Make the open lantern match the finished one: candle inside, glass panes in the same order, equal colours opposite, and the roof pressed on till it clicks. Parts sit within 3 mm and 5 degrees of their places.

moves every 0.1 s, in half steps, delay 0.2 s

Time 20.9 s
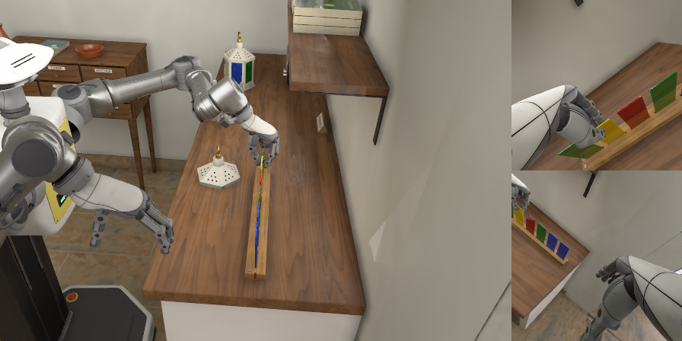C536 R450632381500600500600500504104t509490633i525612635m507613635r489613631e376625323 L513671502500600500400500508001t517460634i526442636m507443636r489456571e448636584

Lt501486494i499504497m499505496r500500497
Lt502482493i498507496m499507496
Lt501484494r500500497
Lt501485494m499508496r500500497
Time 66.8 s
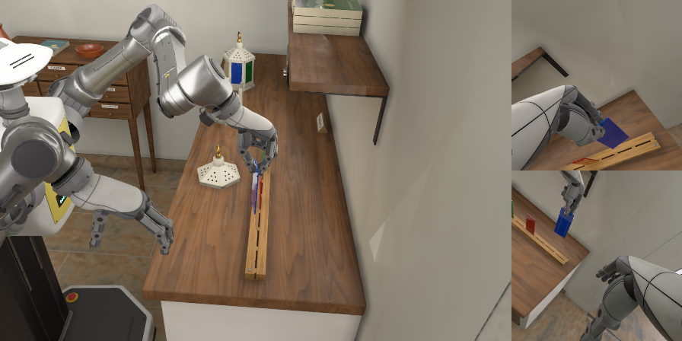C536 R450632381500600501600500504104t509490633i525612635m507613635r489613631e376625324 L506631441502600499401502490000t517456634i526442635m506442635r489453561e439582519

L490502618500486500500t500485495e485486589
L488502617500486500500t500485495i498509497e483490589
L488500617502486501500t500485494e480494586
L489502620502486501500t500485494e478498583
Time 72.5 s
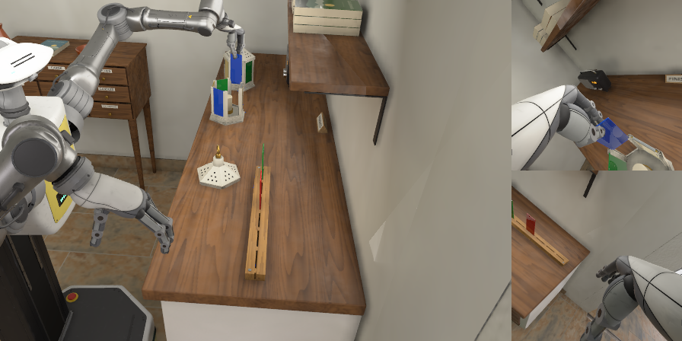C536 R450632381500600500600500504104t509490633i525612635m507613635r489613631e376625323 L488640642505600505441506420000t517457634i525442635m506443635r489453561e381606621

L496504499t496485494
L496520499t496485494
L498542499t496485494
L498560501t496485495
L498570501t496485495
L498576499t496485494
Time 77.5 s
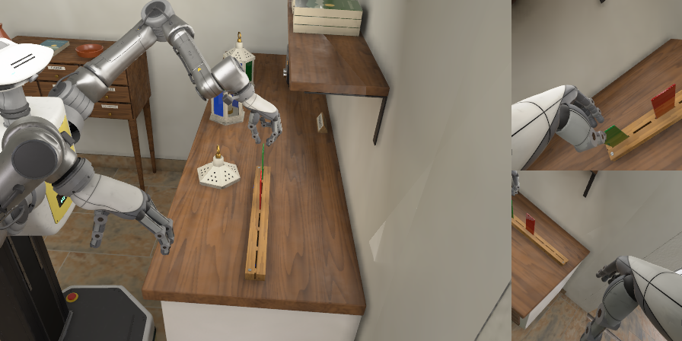C536 R450632381500600500600500504104t509490633i525612635m507613635r489613631e376625323 L514663520500600500400500507015t516465634i525434635m507433635r489457571e428594588

hold
hold
hold
hold
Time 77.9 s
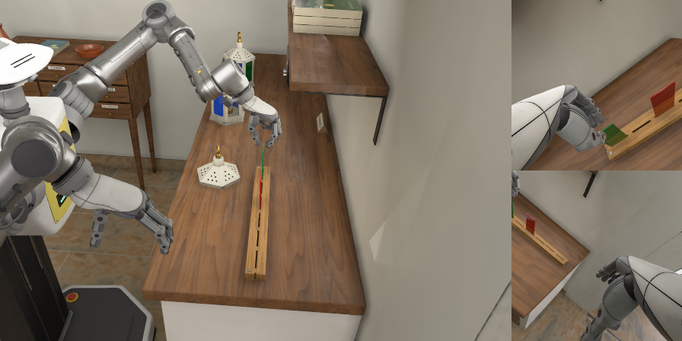C536 R450632381500600500600500504104t509490633i525612635m507613635r489613631e376626323 L513664520500600500400500508015t516465634i525434635m507433635r489457571e429595588

hold
L499500504
L498500506
hold
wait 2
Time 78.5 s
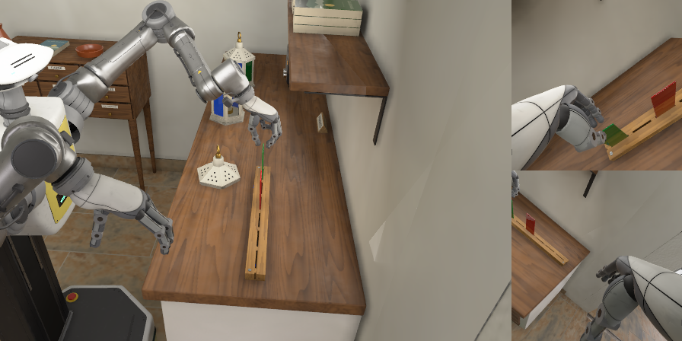C536 R450632381500600500600500504104t509490633i525612635m507613635r489613631e376625323 L514665520500600500400500507015t516465634i525434635m507433635r489457571e429596589

L497512503t500498500i500503500m500502500
L496526505502500501500t501495500i500505500m500505500
L496530505i500505500
L497526503t501496500i500505500m500505500
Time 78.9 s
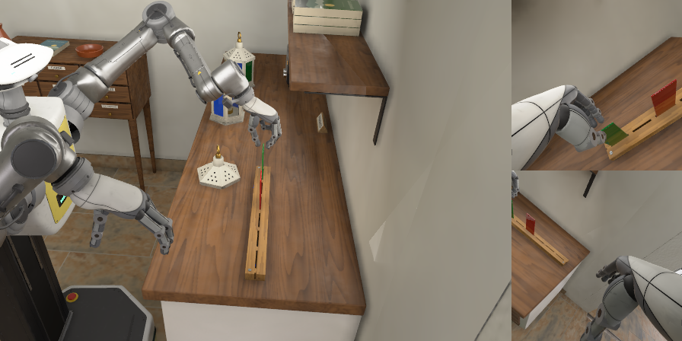C536 R450632381500600500600500504104t509490633i525612635m507613635r489613631e376625323 L514666521500600500400500507013t516464634i525435635m507434635r489457571e429596589

L498514501t501496500i500505500m500505500
Li500505500m500505500
Lt501496500i500505500m500505500
Lt500496499i499502499m500501499
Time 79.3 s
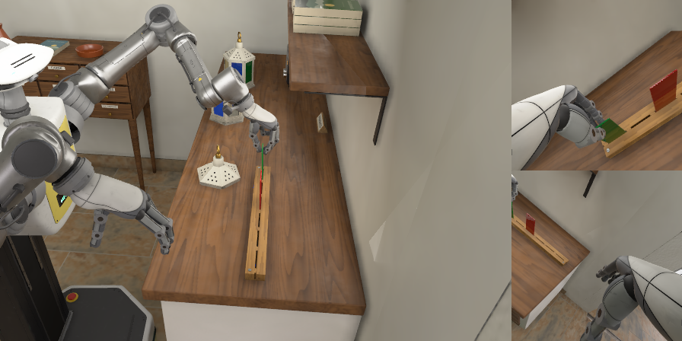C536 R450632381500600500600500504104t509490633i525612635m507613635r489613631e376625323 L513671521500600501400500507002t517459634i526441636m507441635r489457571e430599589

Lt501489496i499504497m500503497r500500498
Lt502483493i498507496m499506496r500500497
Lt501484493m499507496r500500497
L498494501t501485495i498509497m499508497r500500497
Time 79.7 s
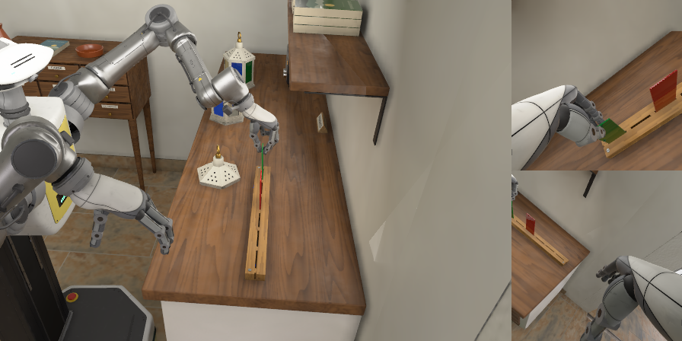C536 R450632381500600500600500504104t509490633i525612635m507613635r489613631e376626323 L513671521500600501400500507000t517457634i526442635m507442635r489456570e430599589

L498476501t501485495r500500497
L498454501t501485495r500500497
L498428501500506500500t501484494r500499497e481468495
L497408503500514500500t501484494r500499497e474462495
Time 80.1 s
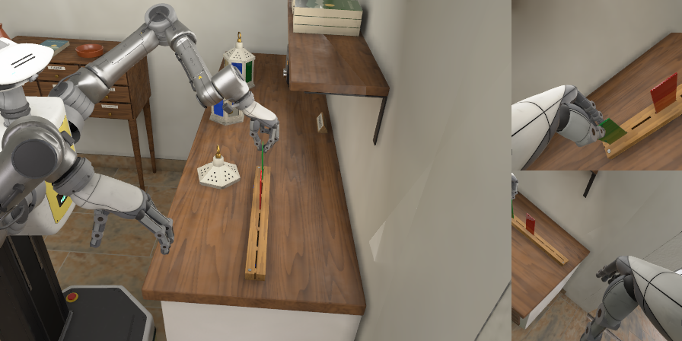C536 R450632381500600500600500504104t509490633i525612635m507613635r489613631e376626323 L514668521500600500400500507000t517457634i526443635m506443635r489456566e430598589

L497394503501520498500t501484494r500499497e473464499
L495390505499524498500t501485494r500499497e474470503
L492394521499528498500t501485494
L488404542500532500500t501485494r500499499
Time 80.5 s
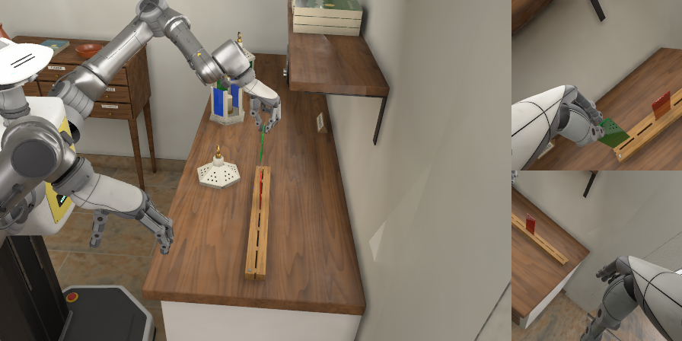C536 R450632381500600500600500504104t509490633i525612635m507613635r489613631e376625323 L513649521501600500402501518000t517457634i526443635m506443635r489455562e425591589

L480432571500532500500t501485494r500499499
L473460594499532498500t501485494
L469486608499530498500t501485494e452530559
L468498612500528500500t501485494e452530553
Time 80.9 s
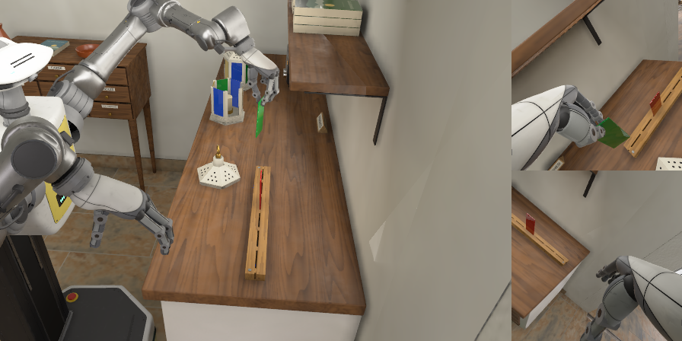C536 R450632381500600501600500504104t509490633i525612635m507613635r489613631e376625323 L510632531502600500408502540000t517457634i526443635m506443635r489454560e417589595

L469504610500526500500t501485494m500506496e455532548
L471504610500526500500t501485494e461532543
L471504610500526500500t500485494e465530536
L468504612499526502500t500485495e468528531
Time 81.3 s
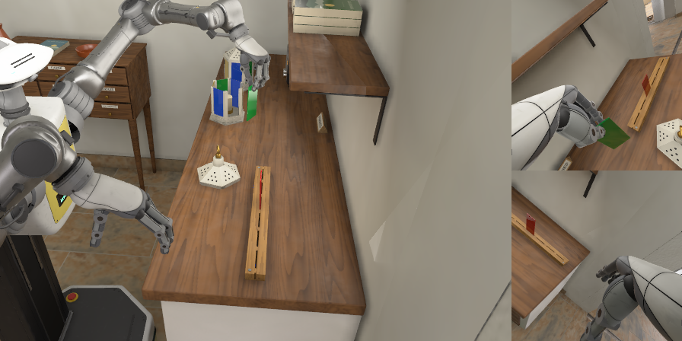C536 R450632381500600501600500504104t509490633i525612635m507613635r489613631e376626323 L504632554504600498418504557000t517457634i526443635m506443635r489454560e406596607

L468504612499526502500t500485495e474526524
L469504610500526500500t500485494e482522520
L469504610500524500500t500485494e488516513
L469504610499524502500t500485494
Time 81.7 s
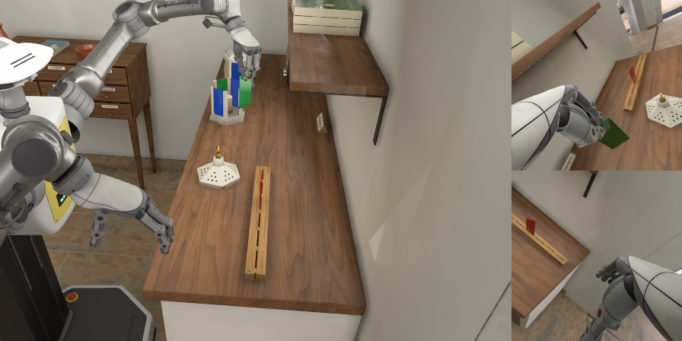C536 R450632381500600500600500504104t509490633i525612635m507613635r489613631e376625323 L498632576504600497431505572000t517457634i526443635m507443635r489454560e398602614

L471506610499526502500t500485494
L471506608500526500500t500485494
L471506604501524502500t500485494
L471504594501522502500t500485494i498509496
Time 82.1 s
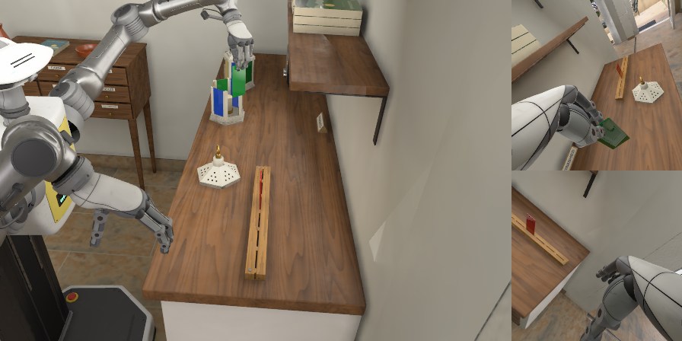C536 R450632381500600500600500504104t509490633i525612635m507613635r489613631e376625323 L492633599504600495445507584000t517457634i526443635m507443635r489454560e395605617

L480502569501516502500t500485494
L488502542501510502500t500485494
L493502519t500485495e517494490
Lt500485495
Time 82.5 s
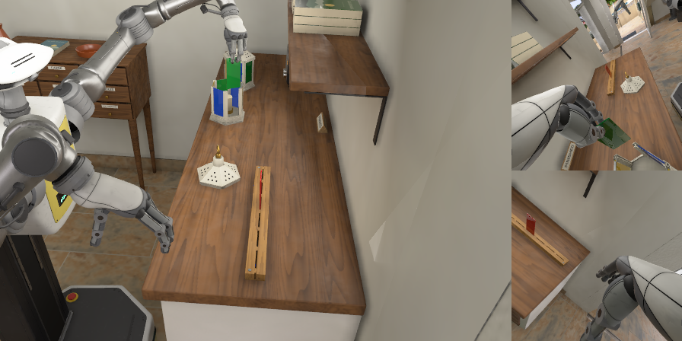C536 R450632381500600500600500504104t509490633i525612635m507613635r489613631e376625323 L487634616504600493458508590000t517457634i526443635m507443635r489454560e399608616

L498498499502500501500t500485495
Lt500485494
Lt500485494
Lt500485494
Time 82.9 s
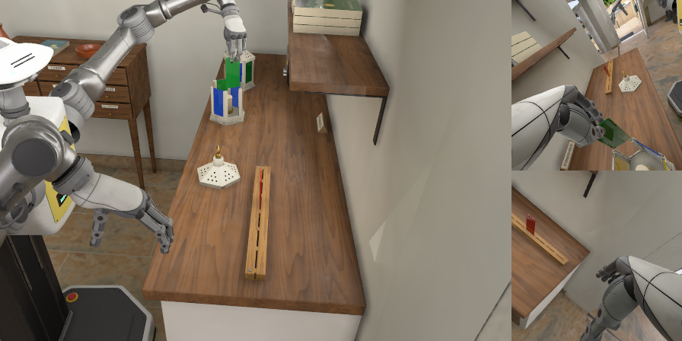C536 R450632381500600500600500504104t509490633i525612635m507613635r489613631e376625323 L487634617503600494459507591000t517457634i526443635m507443635r489454560e400607615

L496498499t500485494
Lt500485494
L498502499502498501500t500485494
L499508502502492501500t500485494
L501514502502490499500t500485494m499506497
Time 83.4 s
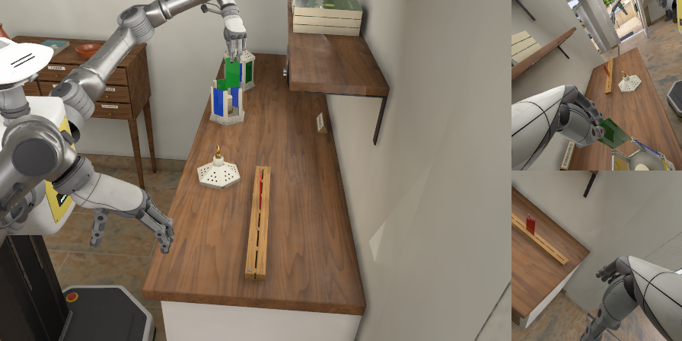C536 R450632381500600500600500504104t509490633i525612635m507613635r489613631e376625323 L487634618503600494459506591000t517457634i526443635m507442635r489454560e400607615

L500516500501494498500t500485495
L498514499t500485495
L496512499500498500500t500485494
L496510499t500485494
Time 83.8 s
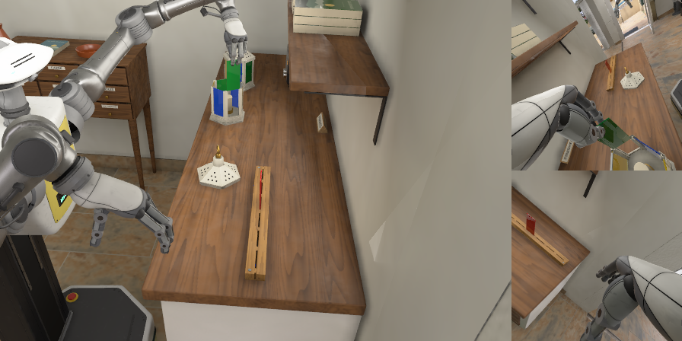C536 R450632381500600500600500504104t509490633i525612635m507613635r489613631e376625323 L487637618503600496454505589000t517457634i526443635m506442635r489454560e398608617

Lt500485494
Lt500485494
Lt500485494
Lt500485494
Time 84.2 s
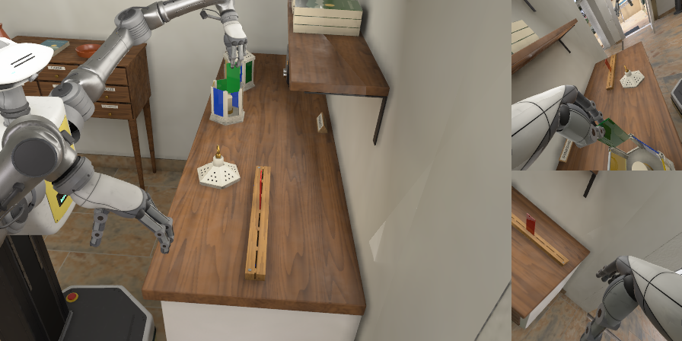C536 R450632381500600500600500504104t509490633i525612635m507613635r489613631e376625323 L487639618503600496454505588000t517457634i526443635m506442635r489454560e397609617

Lt500485494
Lt500485494
L497496495t500485494
Lt500485494
Lt500485494
L498498499t500485494
Lt500485494m500506497
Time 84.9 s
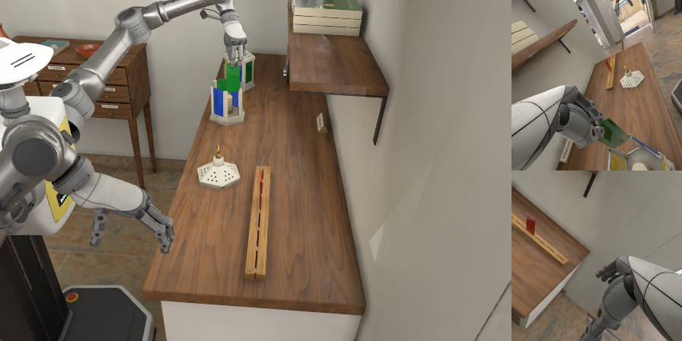C536 R450632381500600500600500504104t509490633i525612635m507613635r489613631e376625323 L487639618503600496454505588000t517457633i526443635m506442635r489454560e397608617

L498500499t500485494
L498514499t500485494
L498534499t500485495
L498554499t499485495
L498568501t499485495i497509497
L496576501t500485494
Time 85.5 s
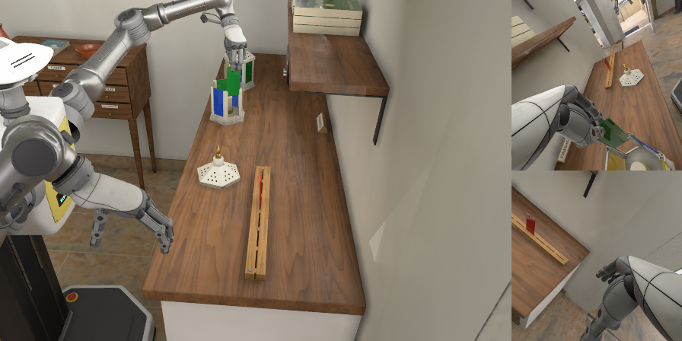C536 R450632381500600500600500504104t509490633i525612635m507613635r489613631e376625323 L487644617503600496454505588000t517457634i526443635m507442635r489454560e397610618

L496574499t499485494i497509496e494514507
L498564499t499485494
L498550499t499485494
L496538499t499485494
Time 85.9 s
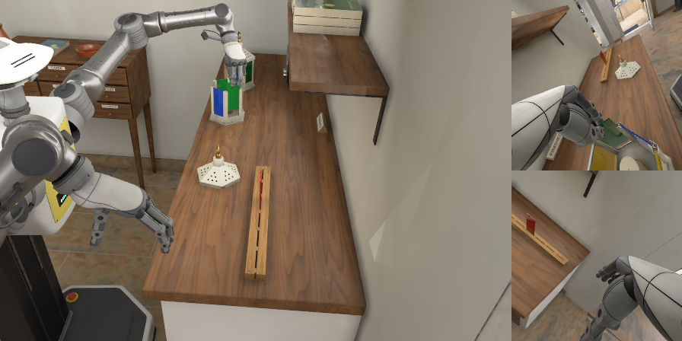C536 R450632381500600500600500504104t509490633i525612635m507613635r489613631e376625323 L487660618503600496454505588000t517457634i525443635m507442635r489454560e394614620

L496524499t499485495
L498510499t499485495
L498502499t499485495i498509497
Lt499485495
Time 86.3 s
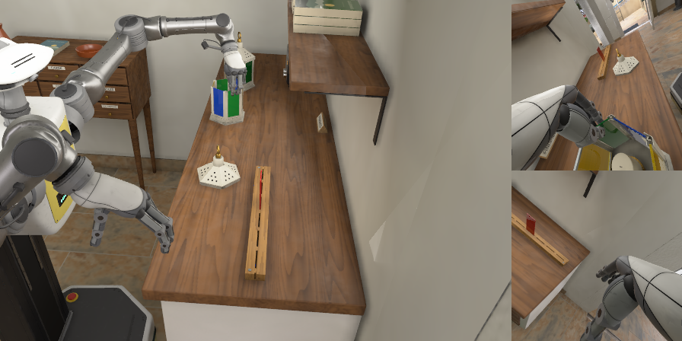C536 R450632381500600500600500504104t509490633i525612635m507613635r489613631e376625323 L487667618503600496454505588000t517457634i525443635m506443635r489454560e394616621

Lt499485494
Lt499488496i499507497m500504498
Lt500496499i500502499m500502500
L498500499t500501500i500499500m500499500
L498498499
L498494499t500501500i499499500
L498476499500498500500i500499500m500499500
L498456499500494500500t500502500i500497500m500497500
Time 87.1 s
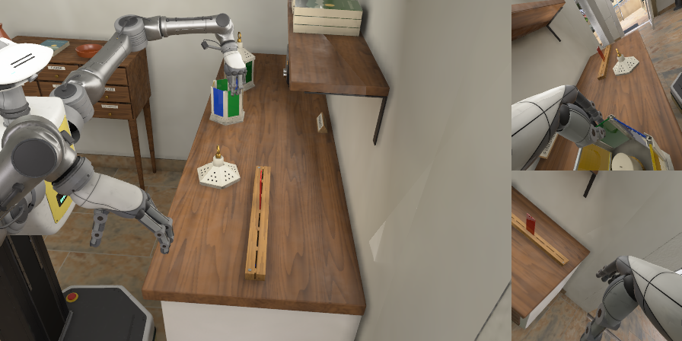C536 R450632381500600500600500504104t509490633i525612635m507613635r489613631e376625323 L487667618503600496454505588001t517459634i525442636m507441635r489454560e394616621

L496440499500482500500t499507500i500493500m500493500r500501503
L495436495500468500500t500502500i500498500m500499500r500501506
L495446482500462500500t499503500i500496500m500497500r500501507
L494462469500460500500t499505500i501495500m500495500r500501506
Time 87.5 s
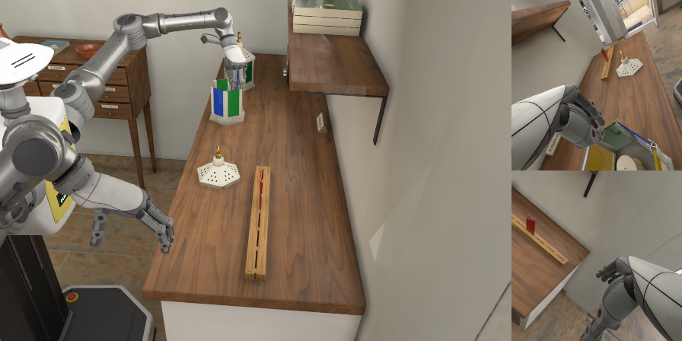C536 R450632381500600500600500504104t509490633i525612635m507613635r489613631e376625323 L487660618503600496448505586007t517462634i525438635m507438635r489454561e392614621

L494480455502460501500t499509500i501491500m500491500r500501505
L492494441502460501500t498510500i500489500m500489501r500501504
L492502433500460500500t498511500i500489500m500489501
L490504433498462499500t498511500i500489500m500489500
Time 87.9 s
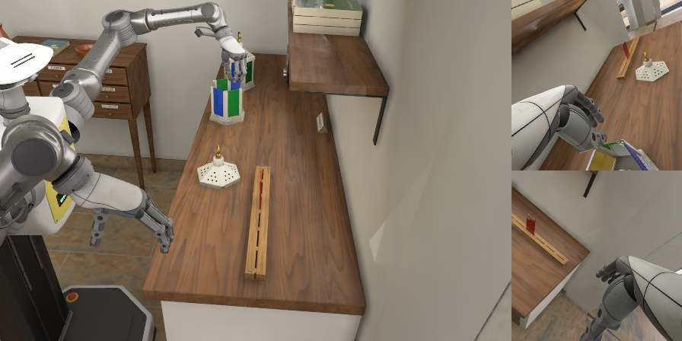C536 R450632381500600500600500504104t509490633i525612635m507613635r489613631e376625323 L487652612503600498426504567020t515468634i526432635m507432635r489456569e383612623

L490504433500462500500i500492500m500492500
L490504433500460500500
L491504431498460499500
L491504431498460499500
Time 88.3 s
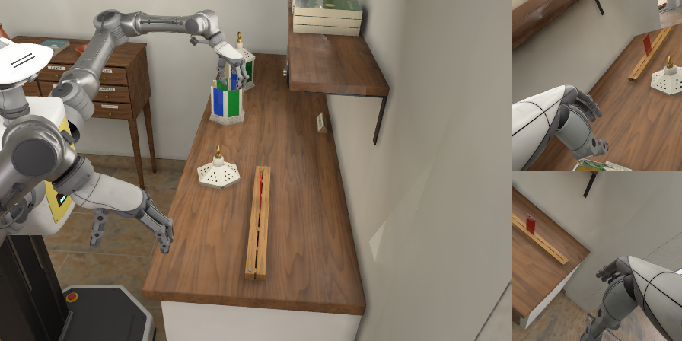C536 R450632381500600500600500504104t509490633i525612635m507613635r489613631e376625323 L485653599503600499410503544047t513481634i526418635m507418635r489456571e376613624

L490504433500460500500e514490496
L492504433500460500500
L492502433498462499500
L492504433498462499500
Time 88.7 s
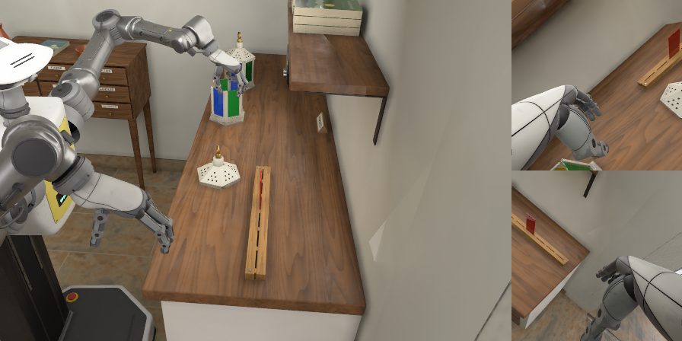C536 R450632381500600500600500504104t509490633i525612635m507613635r489613631e376625323 L484654584503600500401503516050t513482634i525416635m507417636r489456571e376612624

L491504435499460502500
L489504435499460502500
L490504433499460502500
L492504433499460502500e572472466
